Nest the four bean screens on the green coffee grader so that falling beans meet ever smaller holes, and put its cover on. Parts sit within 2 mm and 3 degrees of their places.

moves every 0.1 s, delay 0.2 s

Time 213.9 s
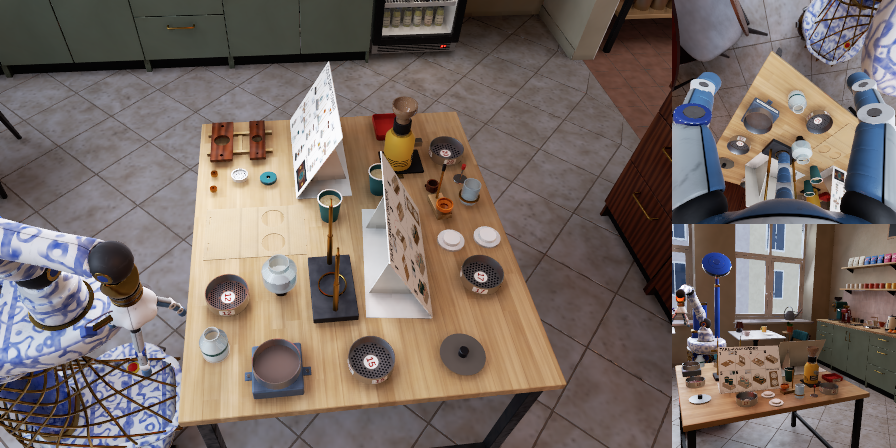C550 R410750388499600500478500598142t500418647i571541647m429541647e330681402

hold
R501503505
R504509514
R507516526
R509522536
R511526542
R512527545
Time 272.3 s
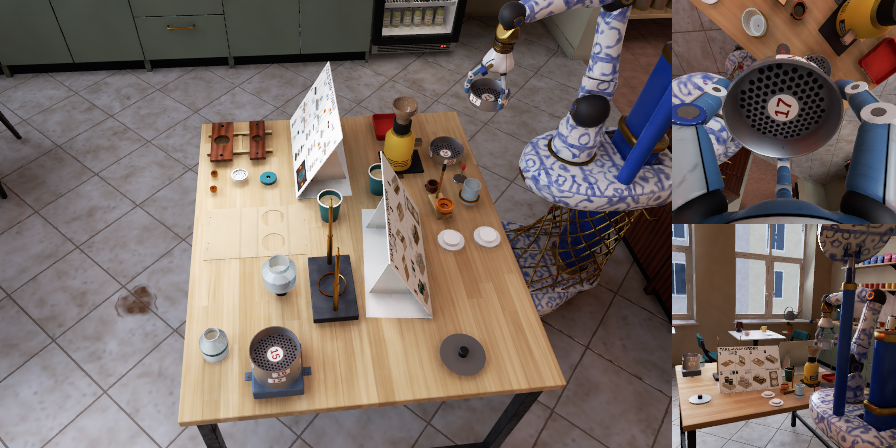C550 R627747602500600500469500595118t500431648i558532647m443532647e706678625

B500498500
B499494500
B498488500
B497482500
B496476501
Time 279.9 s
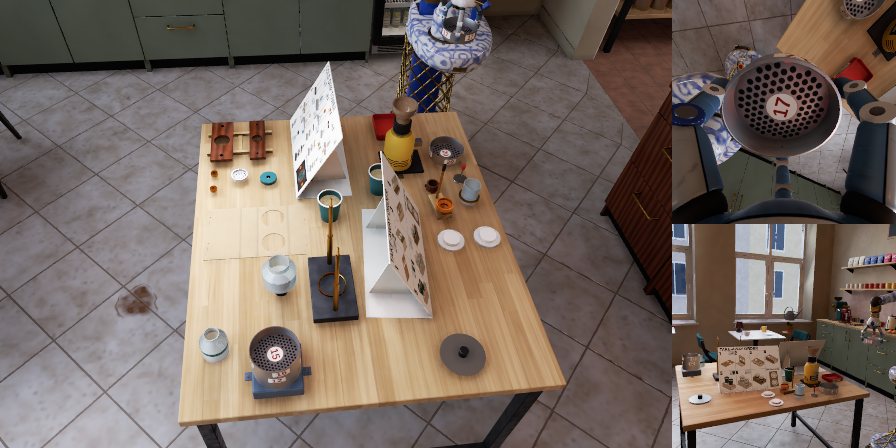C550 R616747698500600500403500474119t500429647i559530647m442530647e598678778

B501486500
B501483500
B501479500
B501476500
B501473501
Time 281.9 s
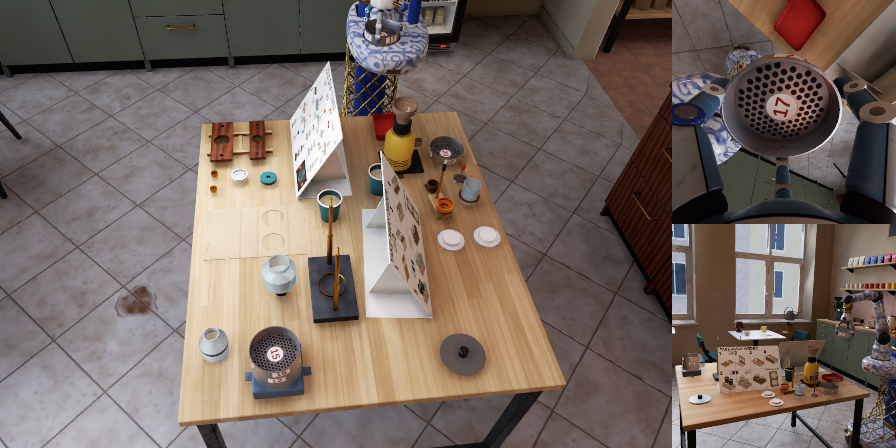C550 R540747691500600500404500474119t500429647i559530647m442530647e522678770

B503439500
B503438500
B503437501
B503436501
B503435500
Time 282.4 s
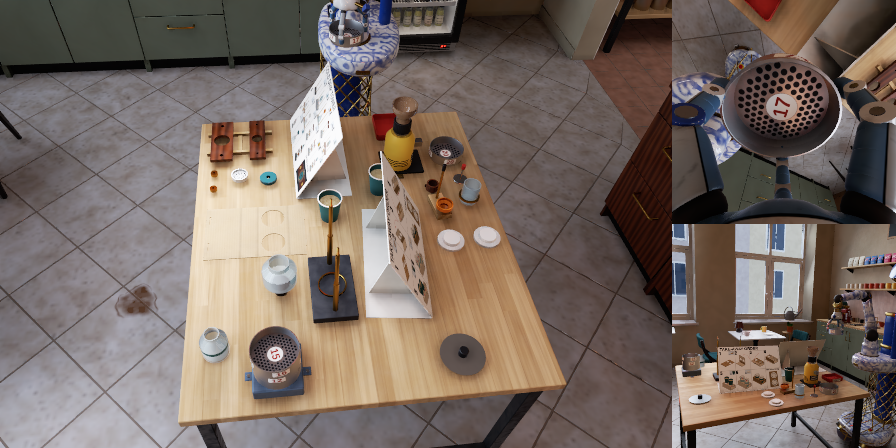C550 R508747687500600500404500473119t500429647i559530647m442530647e490678767

B503435500
B503435500
B503435501
B503436501
B503436500
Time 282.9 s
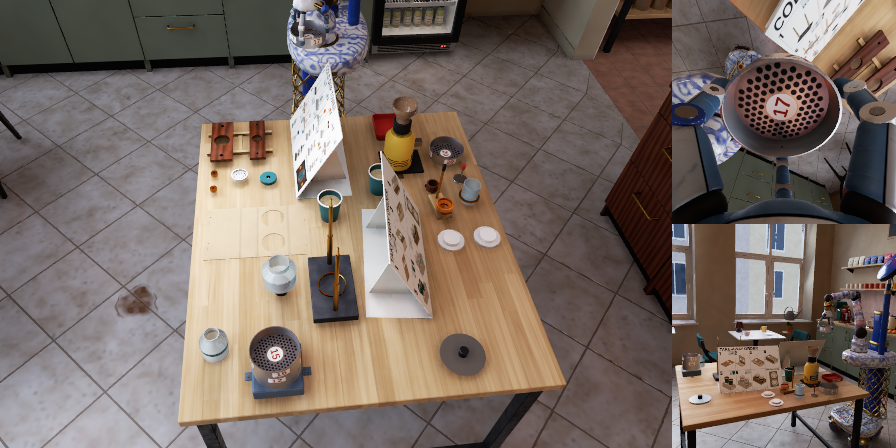C550 R474747684500600500404500473119t500429647i559530647m442530647e456678763

B503436500
B503436500
B503438501
B503439501
B503440500
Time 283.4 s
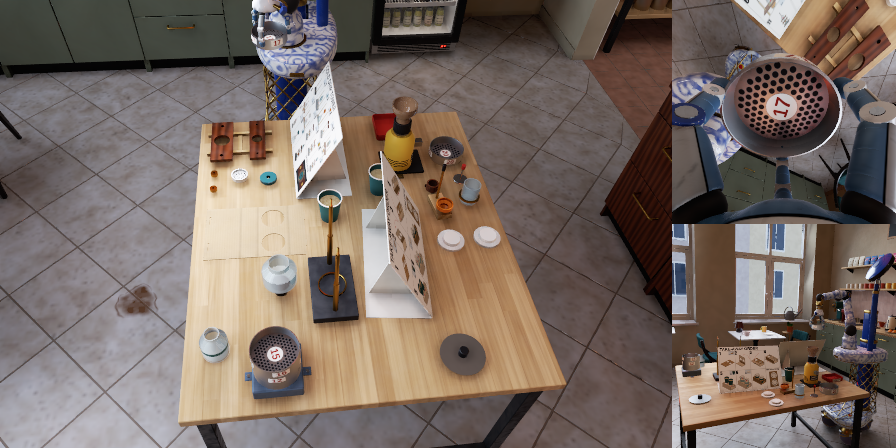C550 R441747681500600500404500473119t500429647i559530647m442530647e423678760

B503441500
B503442500
B503444501
B503446501
B502448500
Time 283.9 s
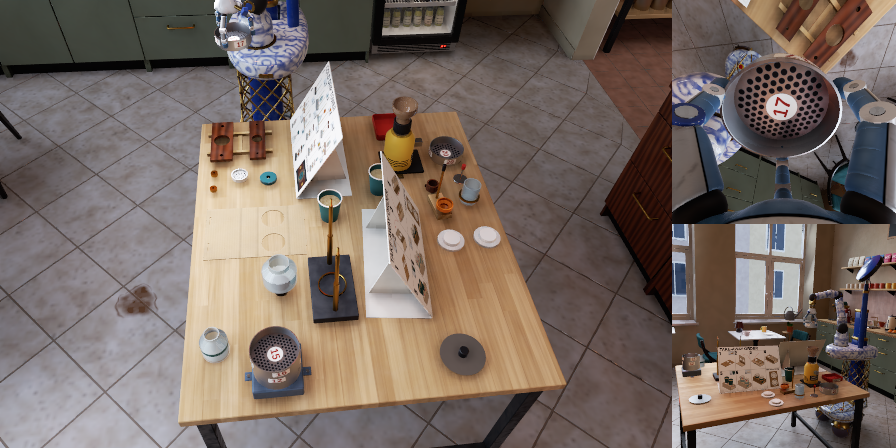C550 R410747677500600500404500473119t500429647i559530647m442530647e392678757

B502450500
Rt500526502i469477498m530477498 B502452500
B502454500
B502457500
B502459500
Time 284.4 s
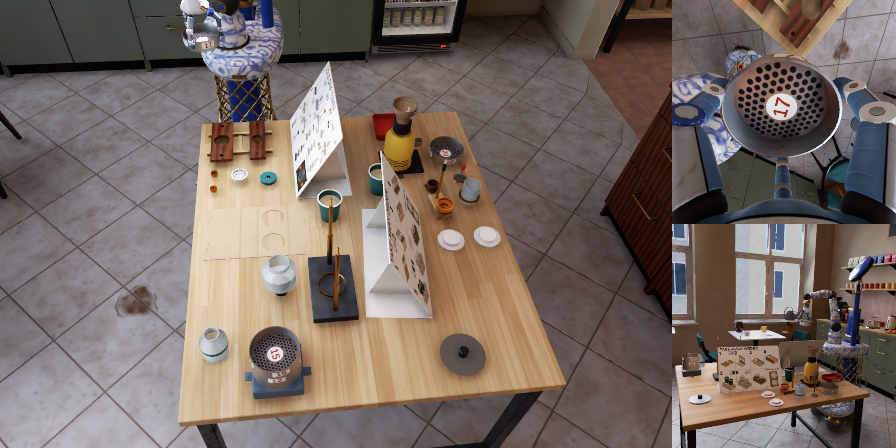C550 R385747675500600500404500473119t500429647i559530647m442530647e366678754

B502462501
B502465501
B502468500
B501470500
B501473500
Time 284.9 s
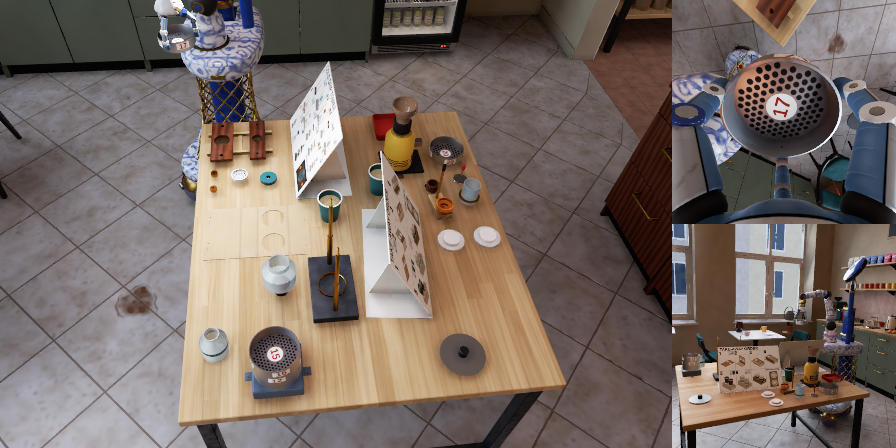C550 R365747672500600500404500473119t500429647i559530647m442530647e347678752

B501476500
B501479500
B501483500
B501486500
B501489500
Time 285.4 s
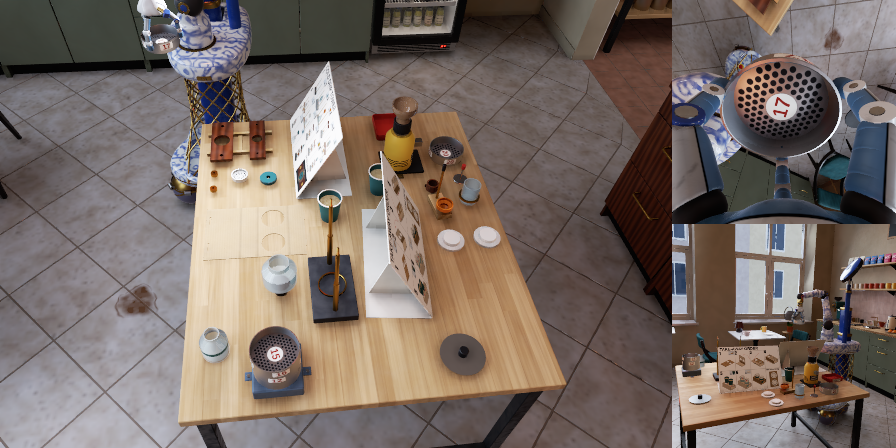C550 R353747671500600500404500473119t500429647i559530647m442530647e334678750

B500492500
B500496500
B500498501
B500496505
B500492511
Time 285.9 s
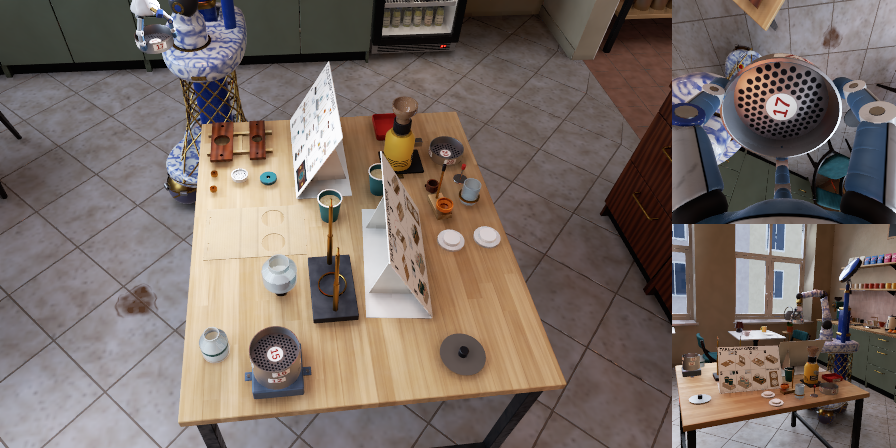C550 R350747671500600500404500473119t500429647i559530647m442530647e331678750

B500487518
B501482525
B501477532
B501473539
B501469545
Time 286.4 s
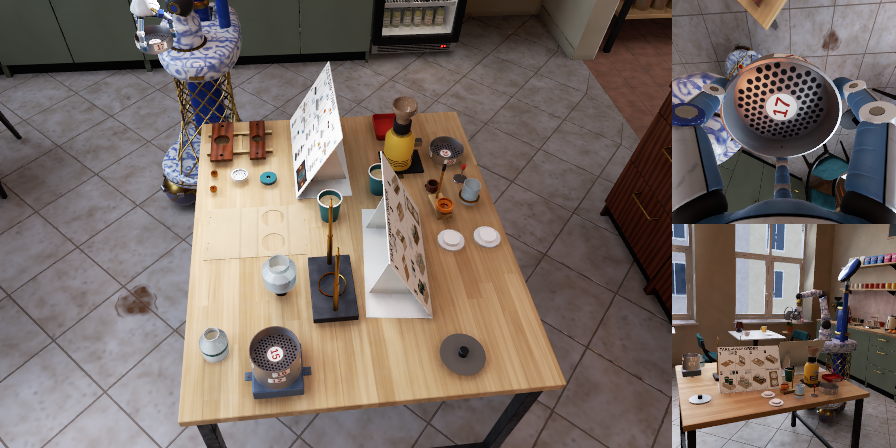C550 R349747670500600500406500466119t500429647i559530647m442530647e324678747

B502464550
B502460556
B502457561
B503453566
B503450570
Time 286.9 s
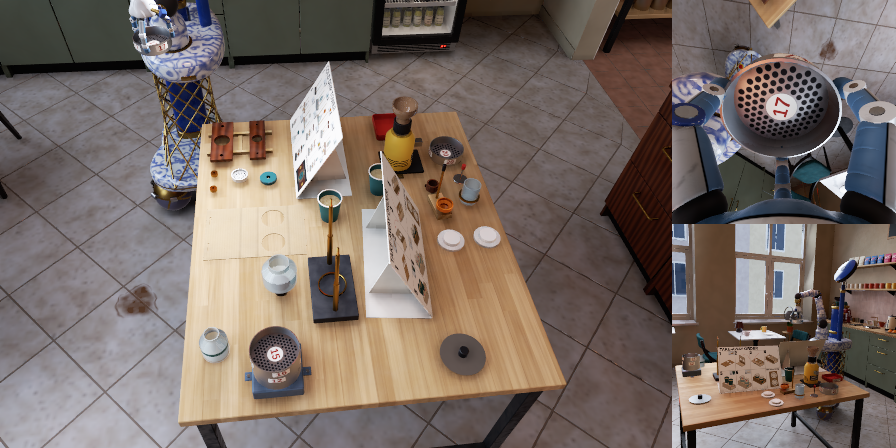C550 R349747667500600500414500448119t500429647i559530647m442530647e310678739

B503447574
B504445577
Ri469476497m531477498 B504443580
B504442582
B505441584
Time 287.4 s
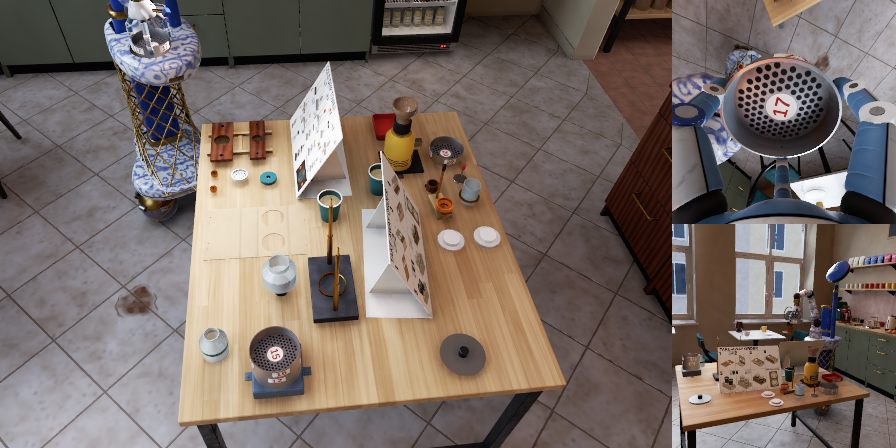C550 R349747663500600500432500427119t500429647i559530647m442530647e292678721

B505440585
B505439585
B504439585
B504439585
B505440584
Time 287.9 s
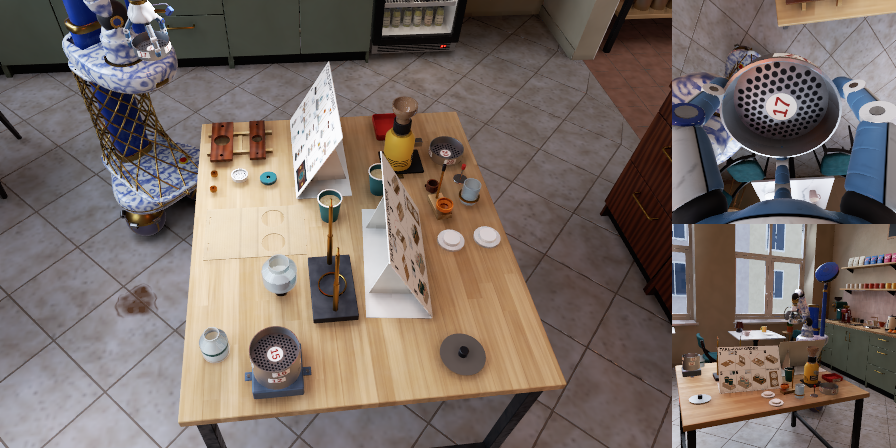C550 R350747659500600500457500410119t500429647i559529647m442529648e278678697

B505442582
B504444579
B503446577
B503448573
B503450569
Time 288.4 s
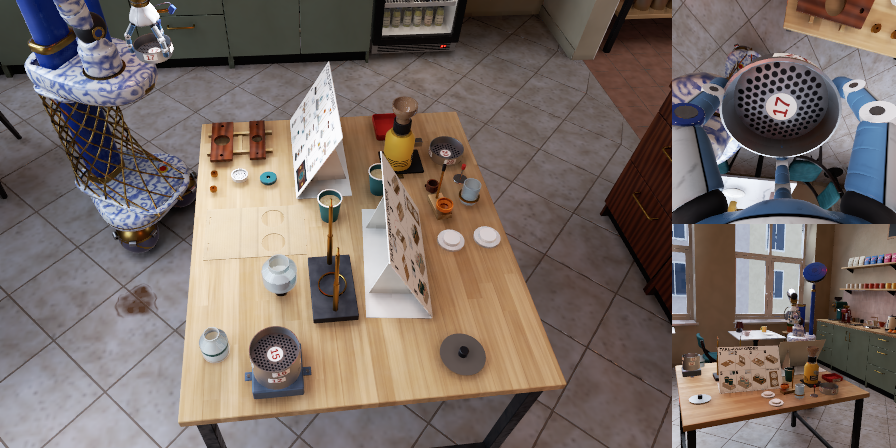C550 R353747655500600500486500401119t500429647i559529647m442529648e273678670

B503453565
B503457561
B502461555
B502465549
Rt501528502i468477497 B501469543
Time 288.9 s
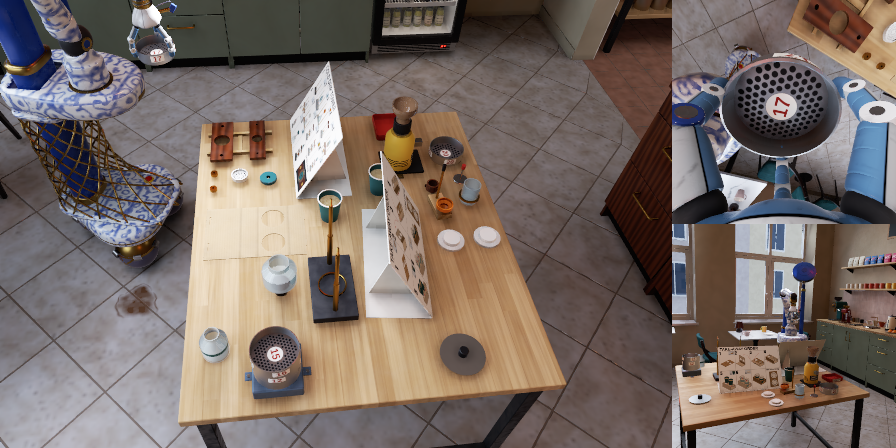C550 R355747653500600500509500400119t500429647i559529647m442529648e274678649

B501474537
B501478531
B501483524
B500488517
B500493510
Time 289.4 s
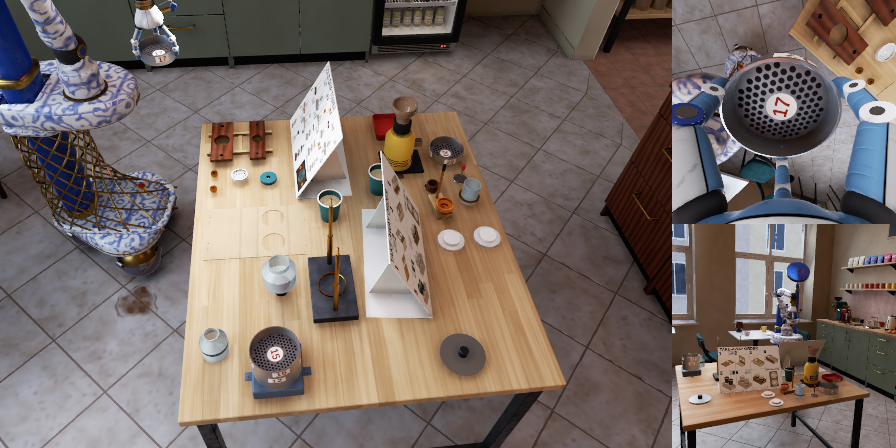C550 R357747652500600500522500402119t500429647i559530647m442529648e277678638

hold
hold
hold
hold
hold
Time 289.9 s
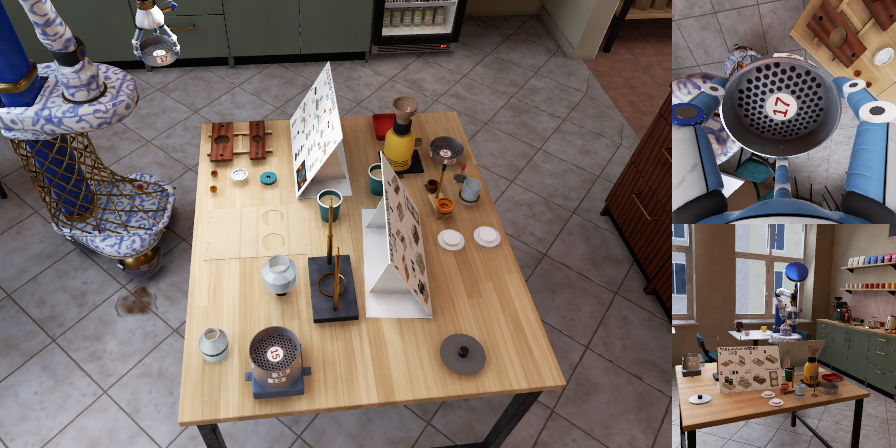C550 R357747652500600500523500403119t500429647i559530647m442529648e278678636

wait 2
B500497500
B501493501
B502489501
B503485501
B503481501
